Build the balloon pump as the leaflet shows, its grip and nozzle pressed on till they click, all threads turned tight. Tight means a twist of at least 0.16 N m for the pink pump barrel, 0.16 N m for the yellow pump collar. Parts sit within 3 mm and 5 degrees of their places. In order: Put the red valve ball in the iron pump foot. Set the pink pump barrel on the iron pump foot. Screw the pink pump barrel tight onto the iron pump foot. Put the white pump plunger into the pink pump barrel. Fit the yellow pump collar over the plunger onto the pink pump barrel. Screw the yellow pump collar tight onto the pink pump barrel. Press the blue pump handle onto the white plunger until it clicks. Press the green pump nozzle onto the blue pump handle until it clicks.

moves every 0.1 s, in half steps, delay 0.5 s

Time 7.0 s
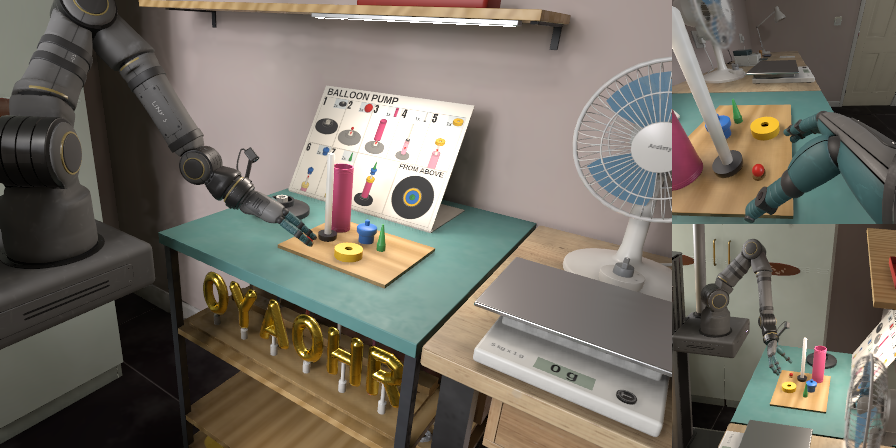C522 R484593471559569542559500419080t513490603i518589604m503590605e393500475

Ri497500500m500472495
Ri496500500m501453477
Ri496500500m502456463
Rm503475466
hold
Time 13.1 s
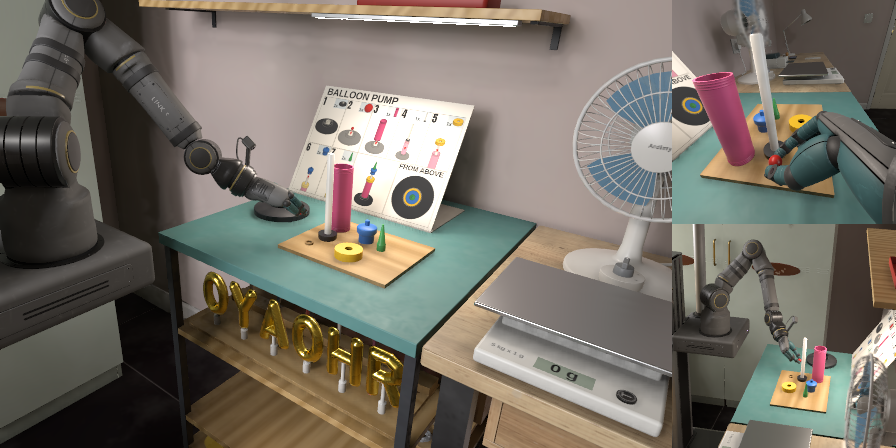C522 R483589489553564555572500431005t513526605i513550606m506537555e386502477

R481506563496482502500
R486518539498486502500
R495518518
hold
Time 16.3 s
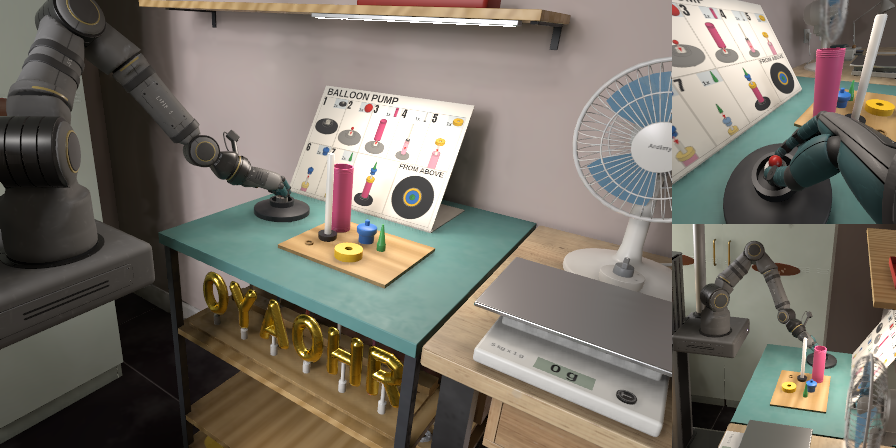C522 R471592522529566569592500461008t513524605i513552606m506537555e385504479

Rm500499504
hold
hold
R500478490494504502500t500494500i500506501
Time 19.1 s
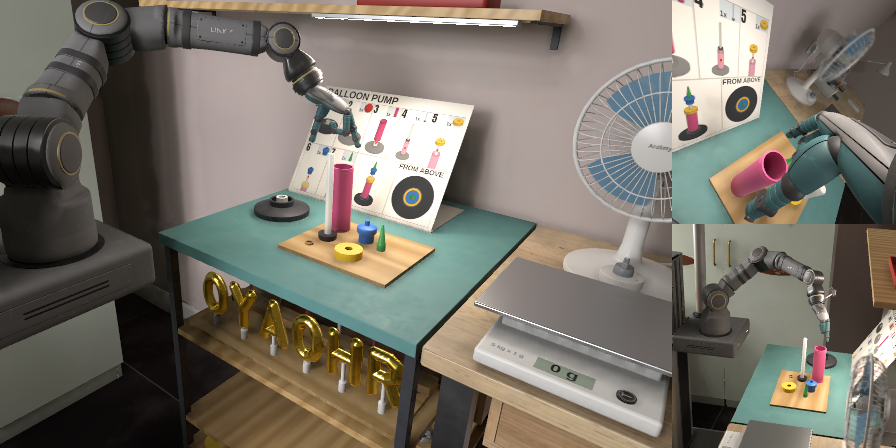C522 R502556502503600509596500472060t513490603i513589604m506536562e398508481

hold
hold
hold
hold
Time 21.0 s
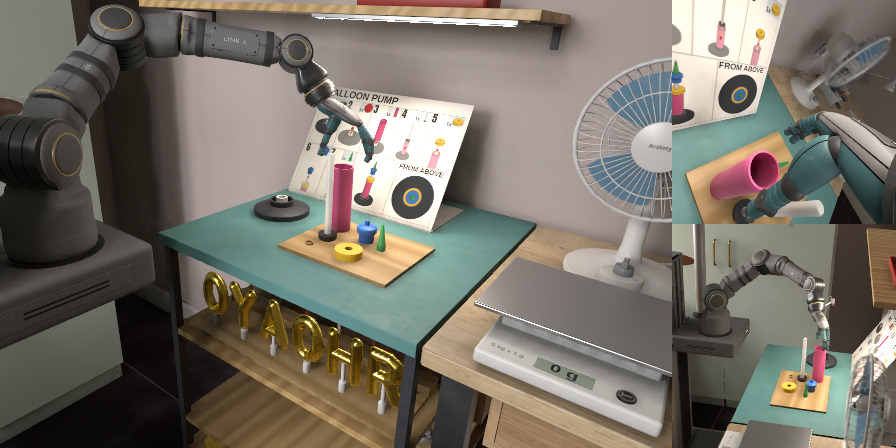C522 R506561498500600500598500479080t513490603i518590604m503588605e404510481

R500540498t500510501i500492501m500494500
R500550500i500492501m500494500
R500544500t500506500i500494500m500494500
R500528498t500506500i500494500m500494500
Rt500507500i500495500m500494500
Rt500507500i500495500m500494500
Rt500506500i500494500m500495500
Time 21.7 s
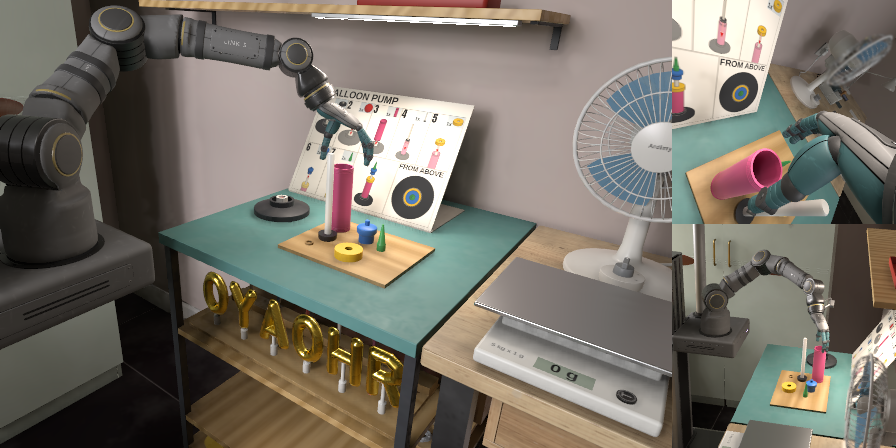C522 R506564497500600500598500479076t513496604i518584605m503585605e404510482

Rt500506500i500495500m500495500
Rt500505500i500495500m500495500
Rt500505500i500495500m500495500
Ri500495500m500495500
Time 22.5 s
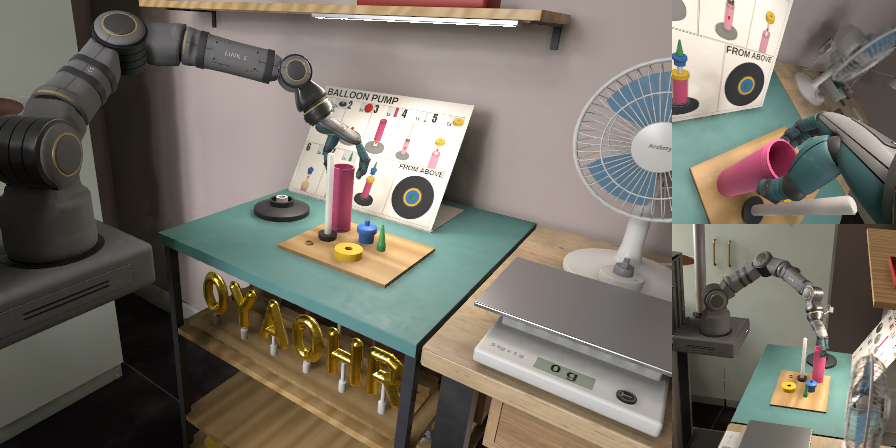C522 R506570497500600500598500479048t513510604i518570605m504572605e404512483

Rt501513498i500492499m500499499
Rt501521497i500487498m500496499
Rt501521496i499486498m500494498
Rt501521496i499485498m500492499
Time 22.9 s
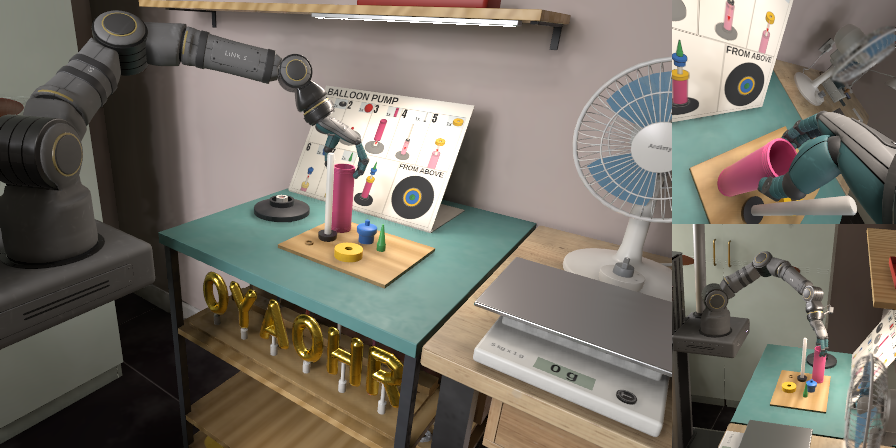C522 R506570497500600500598500479042t513512604i518567605m504567605e404512483

Rt501517497i499487498m500493499
R500496500t501514498i500489499m500494499
R496478502
R488456508
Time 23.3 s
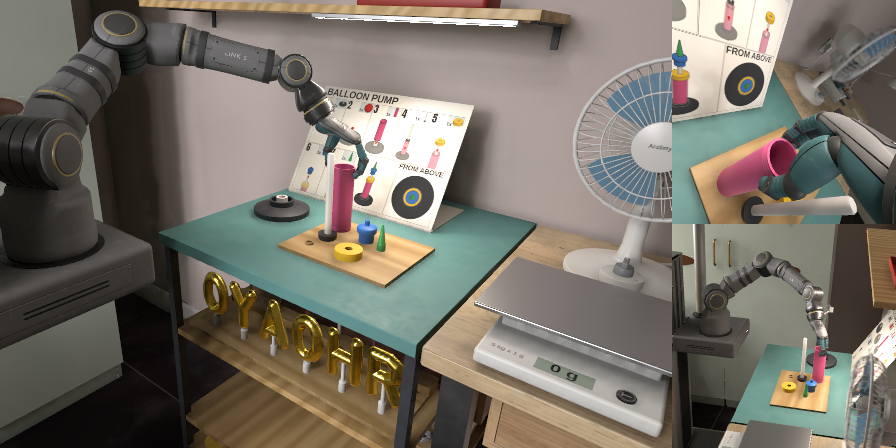C522 R506570497500600500598500479040t513514604i518566605m503566605e404512483

R463444521i499490498
R437446536
R416460551500502504500
R408470558500506508500t502518497i499489498
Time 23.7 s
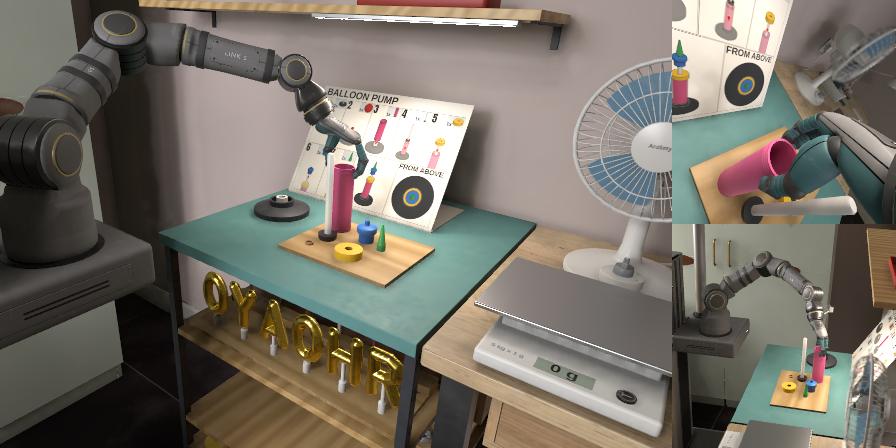C522 R506570497500600500598500479039t512513604i518566605m503566605e404512483

R413472567503508516500t502520496i500488498m501494499
R421472573505510520500t502522495i500486497m501493498
R437484572505508524500
R449502566505504524500
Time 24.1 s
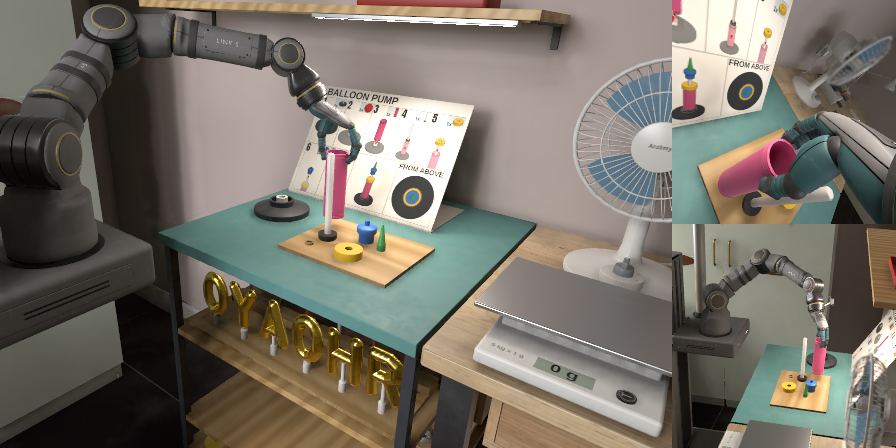C522 R500562501500600501598500479040t512513605i518565605m503565605e399509482

R468522545503500518500
R483532525
R494526508502500504500t502518496i499489498m500494499
Rt501515497i499491498m500495499
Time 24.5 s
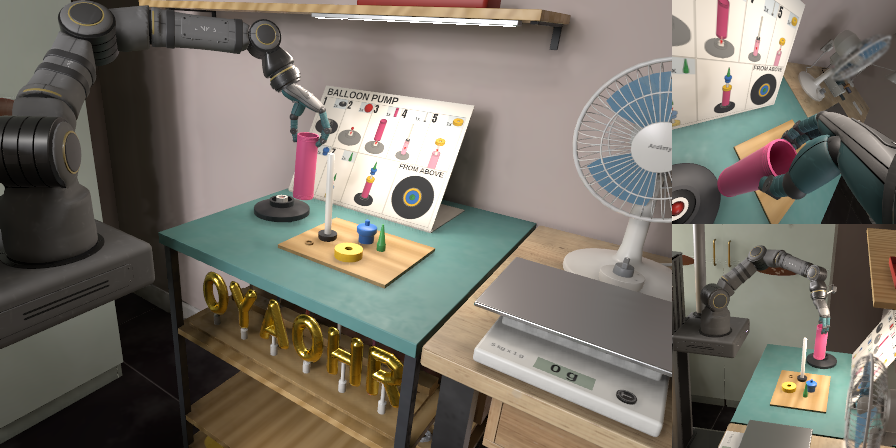C522 R485556512493600502596507475039t513513605i518565605m504565605e390509483

R502502500
Ri499490499
hold
R502500498
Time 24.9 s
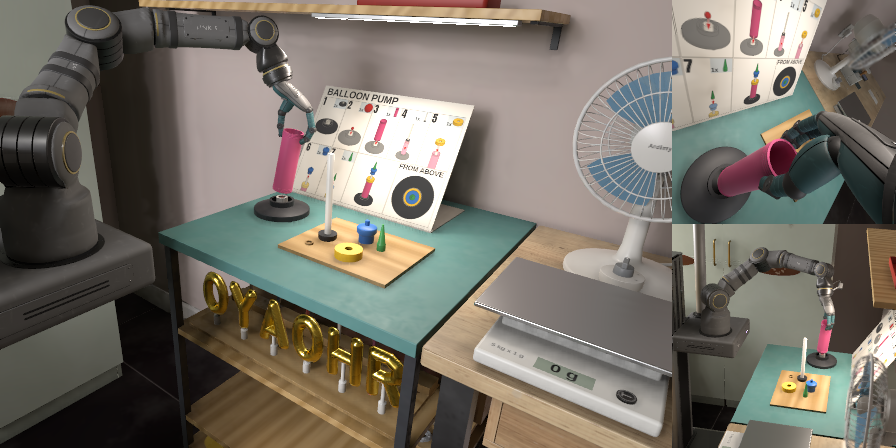C522 R477558521482598504595518473039t513514605i518565605m504565605e392511484

R500504496
R500508496
R500510496502494500500
R502512498502488500500
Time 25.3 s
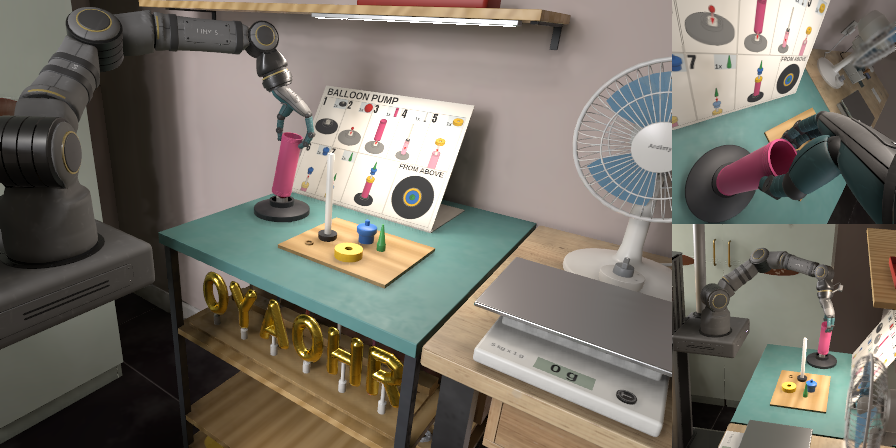C522 R477560522482598505594519473040t513513604i518566605m504566605e392511485

R502510498504478498500
R502508498506472498500
R504504498506468498500
R506504496506468498500
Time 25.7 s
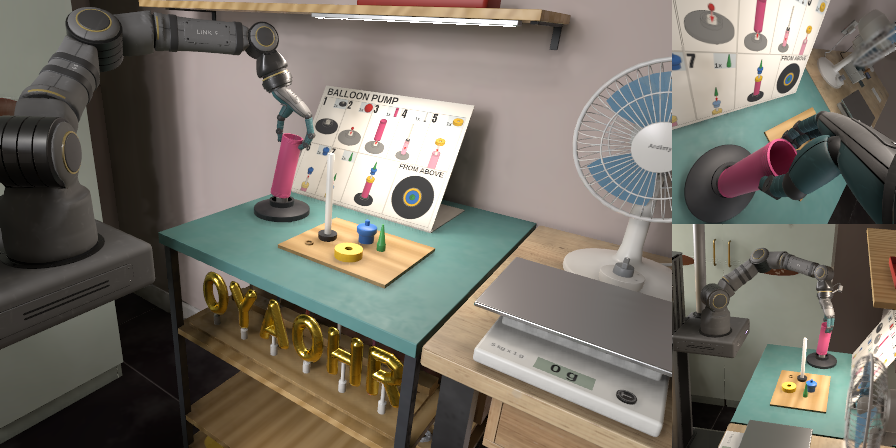C522 R477561521482598505594519473040t513513604i518566606m504566605e392511485

R506502498506466496500
R502502500506466494500
R492500502502466490500
R484500503501468484500
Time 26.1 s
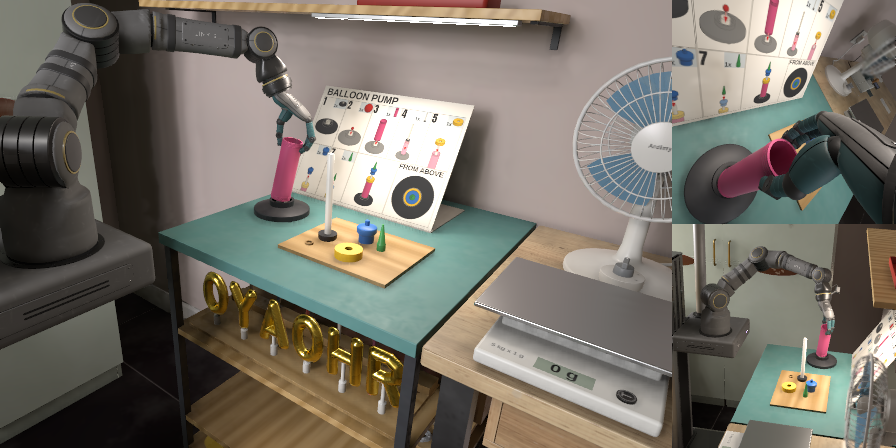C522 R477563521482598505597519484040t513513604i518566606m504566605e390509483

R478502505499466480500
R476502507497466478500
R478502507497466480500
R480504505497466484500
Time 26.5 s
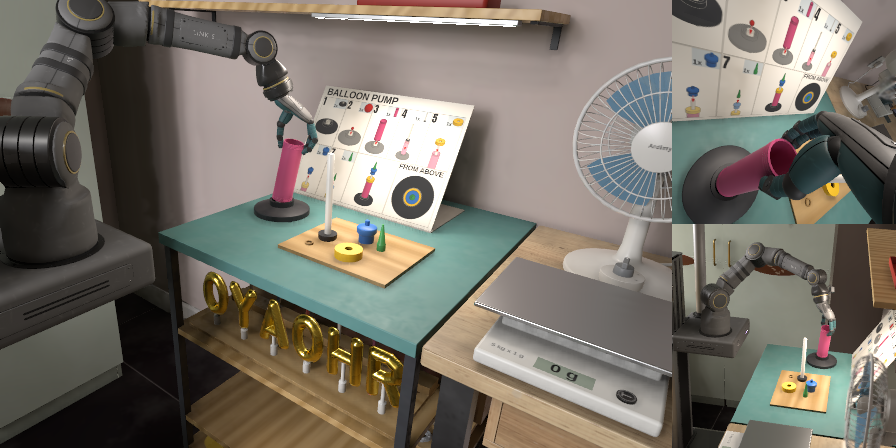C522 R477564521483598505598517505040t513513604i518566606m504566605e390505479

R488504504498466490500t502517497i499489498m500494499
R492504502498468496500t502519496i499487497m500493498
R498504502500478500500t502521495i500486497
Rt500520496i500488498m500495499
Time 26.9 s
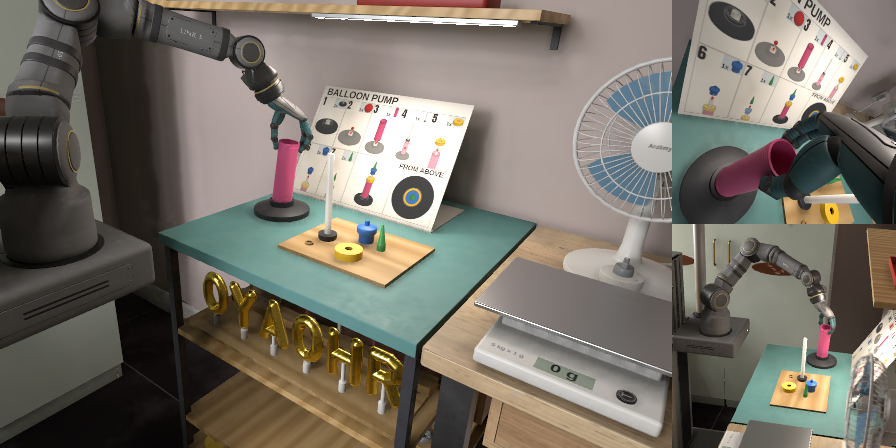C522 R474564522493600502597506525040t513513604i518566606m504566605e386500475

Rt500522496i500486498m500495499
hold
hold
R504500502500512500500t499521495
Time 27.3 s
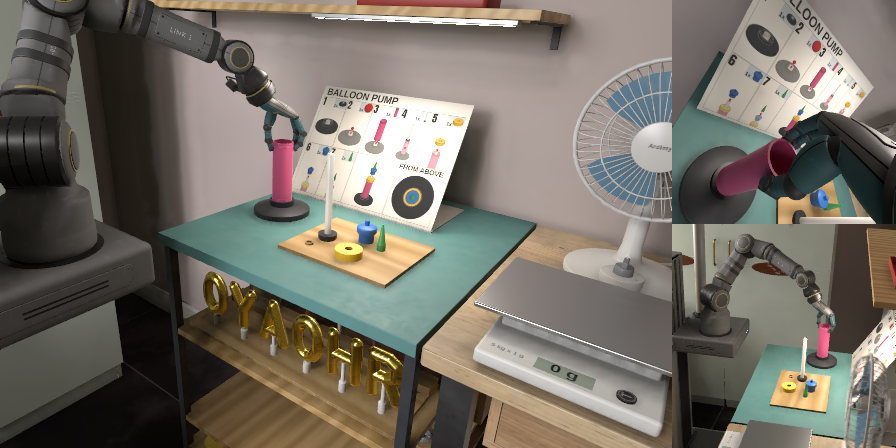C522 R472564522500600500591500542039t513513604i517566605m503565605e385496470

R506500502500526500500
R506500502498550500500
R506500500498572500500e457570570
R506500500500596500500
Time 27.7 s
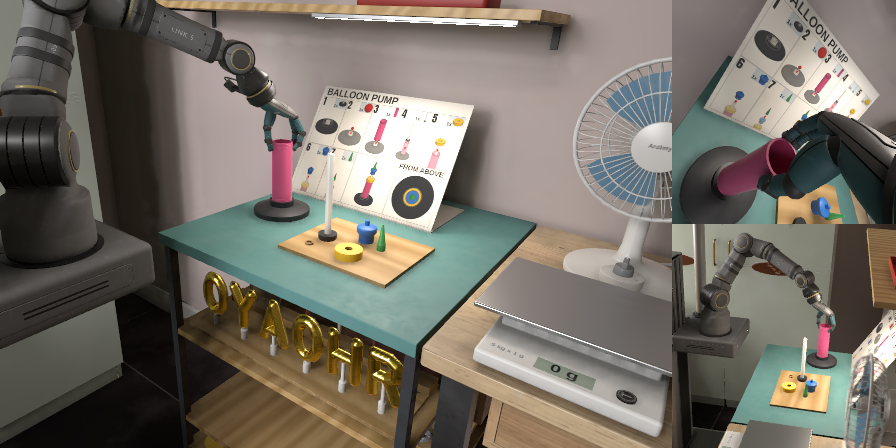C522 R471564523500600500587500549039t514513605i518565605m503565605e386495468

R506500498500610500500
R506500496500618500500
R506500496498622500500
R506500496498622500500
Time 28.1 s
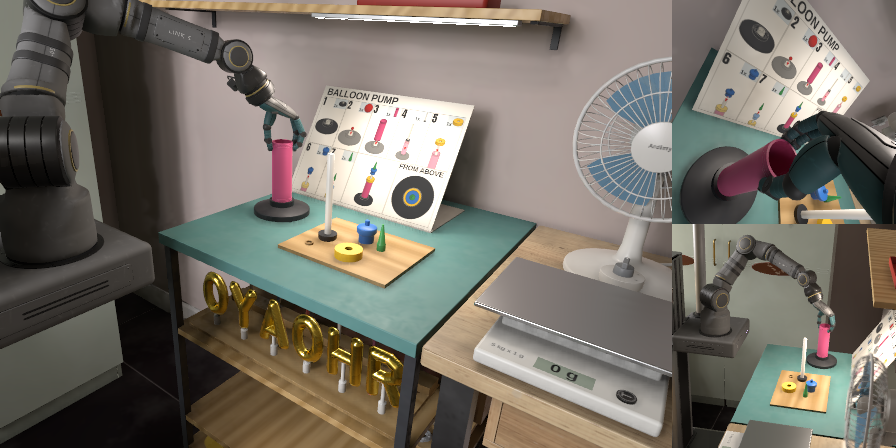C522 R471564523500600500595500531039t513512604i518564605m503564605e383498472

R504500496498620498500
R504500494498612500500t504523496i499489498m501495499
R502500494498596500500
R502500494498564500500t506523495
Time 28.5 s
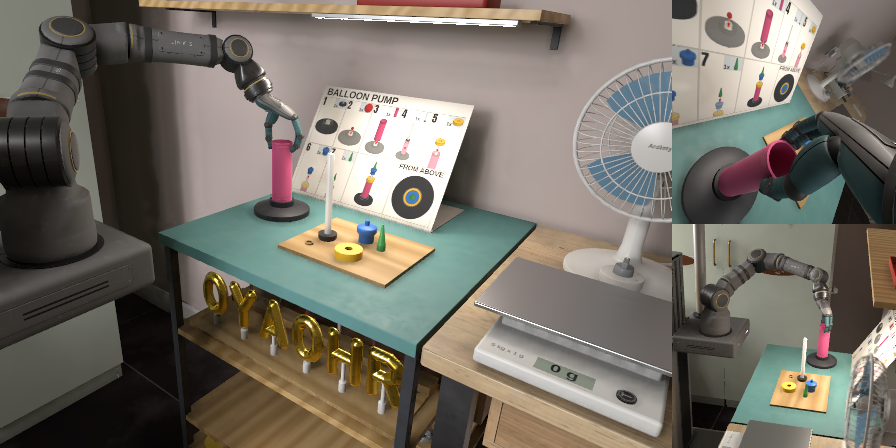C522 R472564523499600501595501468039t511512604i518563605m503564605e379515486

R502498496500532500500
hold
hold
hold
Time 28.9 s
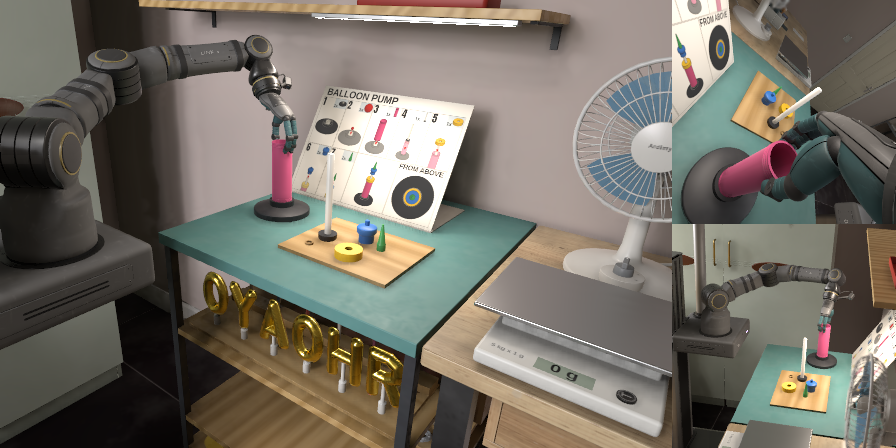C522 R472564523500600500558500419039t510512604i518563605m503565605e395528493

R502498498
hold
hold
hold
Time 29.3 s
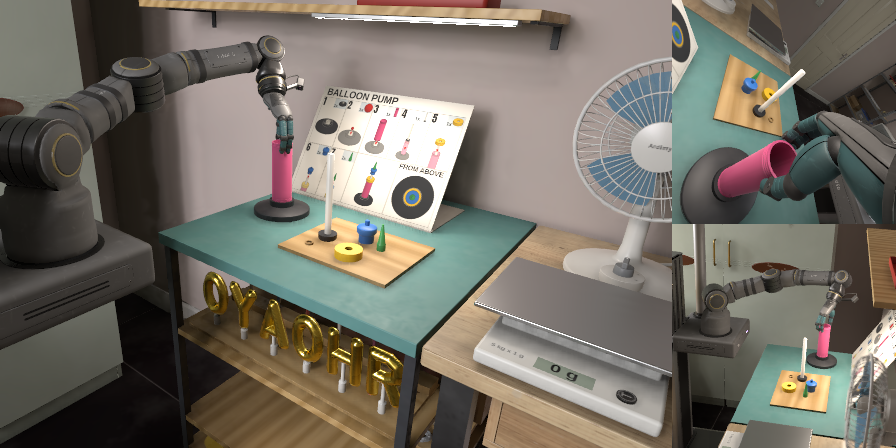C522 R472564523500600500533500406039t511512604i518564606m504565605e406531492

R504500496500496500500t503514498i499493499m500496499
R504500496500492500500t500502500i500499500m500499500
R504500496500478500500t500499500i500501500m500501500e468480503
R504500498500458500500t500499500i500502500m500502500
R502500500500426500500t500499500i500503500m500503500
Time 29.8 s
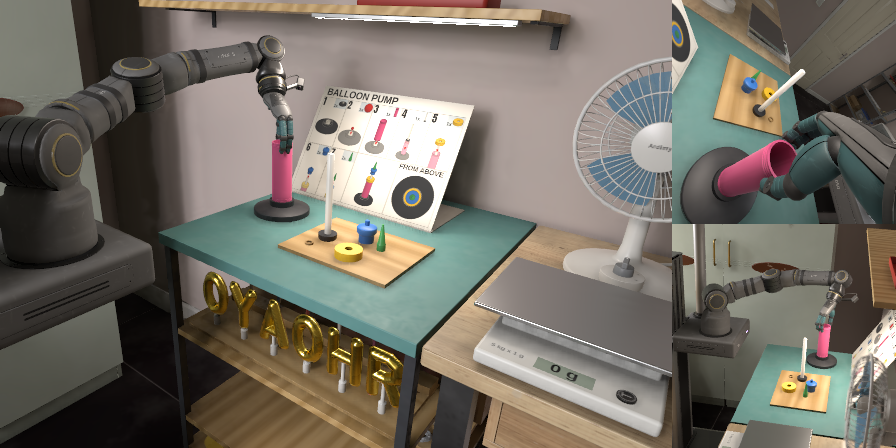C522 R472564523500600500533500406039t511513604i518564606m504565605e406531492

R502500500500396500500t500499500i500503500m500503500
R500498498500378500500t500496500i500506500m500506500
R500498498500370500500t501496500m500504500
R500500498500368498500t501498500m500503500
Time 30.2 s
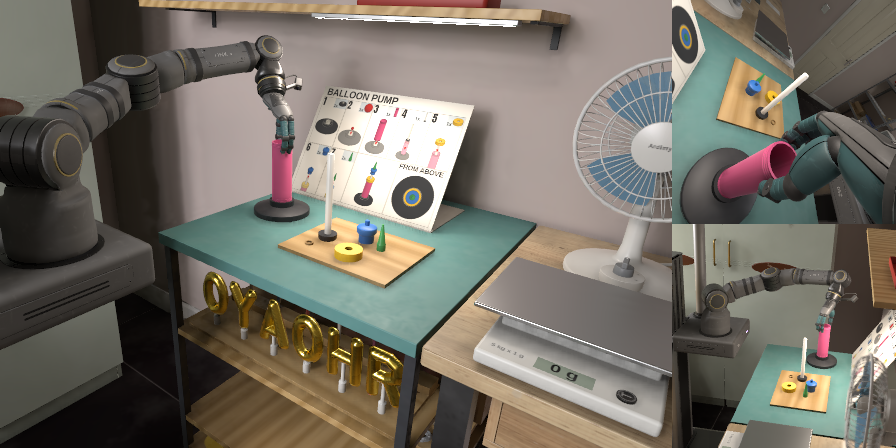C522 R472564523500600500541500409043t511509605i518565606m504565605e404530492

R500500500500368498500t501500500
R498502500502368500500
R500502500502370500500t500501500
R500500502502374500500
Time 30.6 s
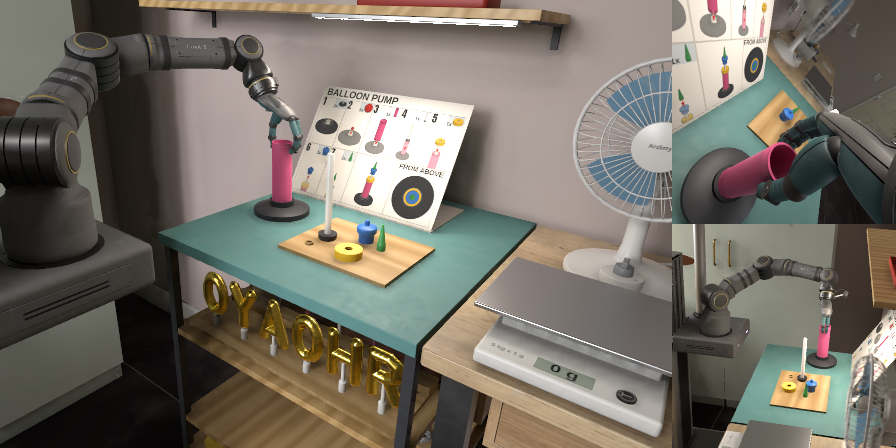C522 R472564523499600500586501449050t512507605i518570606m504570605e386521491

R500494502502376498500
R500488502504378498500e582478445
R502488500504376498500e562508496
R502492502504374500500e554536542
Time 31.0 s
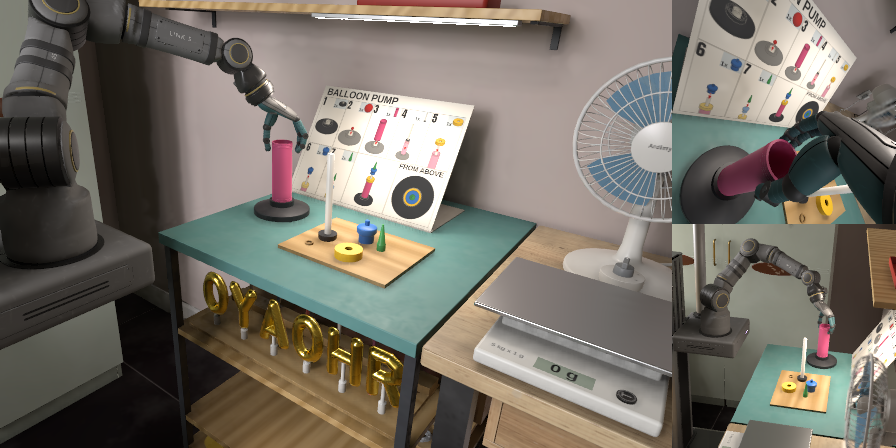C522 R472565523498600499596502526053t513506605i518572606m504572605e381503477

R504496502504370500500e559560570
R504498502504376502500e561576578
R502500500504388502500e559592584
R500502498502420502500e541578566
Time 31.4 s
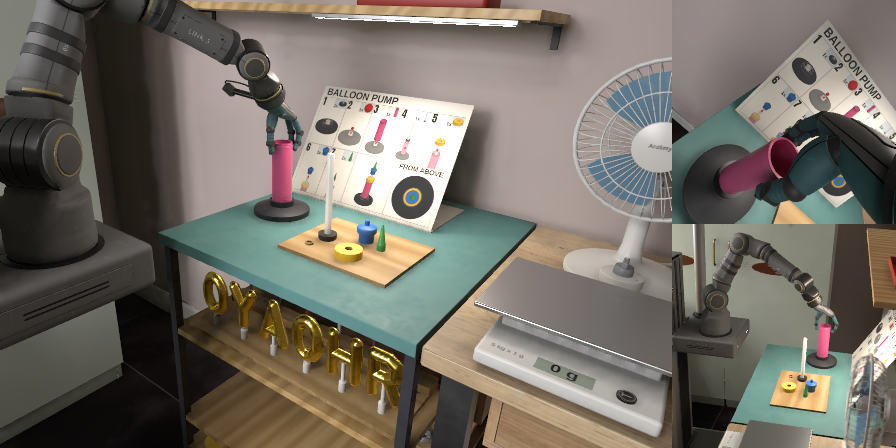C522 R471565523499600498553502585053t513506605i518572606m504572605e397491460

R498502498500456502500
hold
R500500498500496500500
hold
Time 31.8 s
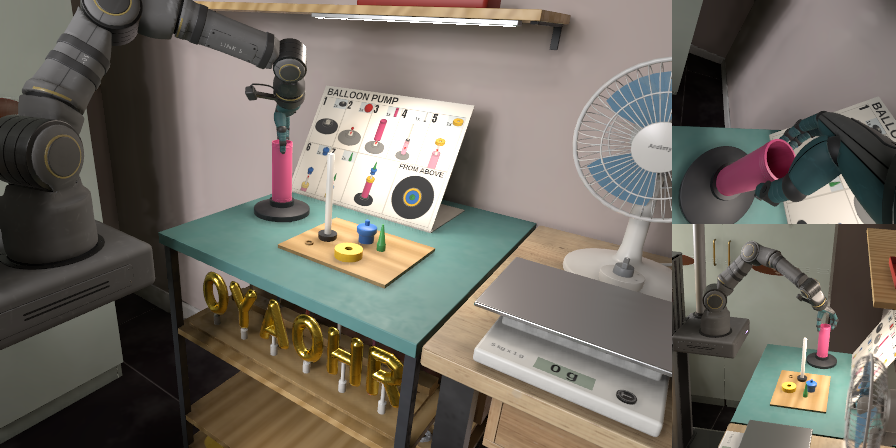C522 R472564523501600499480501598053t513506605i518572606m504572605e407499469

hold
hold
hold
R502500498500502500500t500504500i500497500m500496500
